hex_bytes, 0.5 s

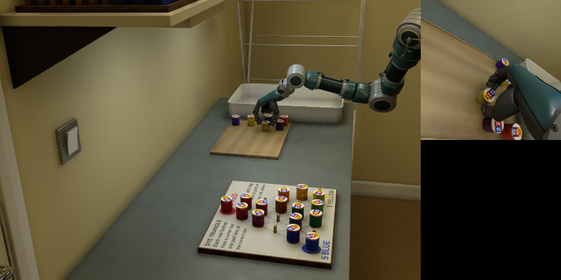R 195 660 1851, -4 100 2, -88 -5 48, 39, tips 14 20 124, 24 74 126, 6 74 126, -10 40 66, -21 39 60. Base. Camera 708, -1 37 93, 100 4 0

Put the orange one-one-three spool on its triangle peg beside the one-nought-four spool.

8067FE8218028037E3CC980C8957FF800762800800766800800800800800800800800800800
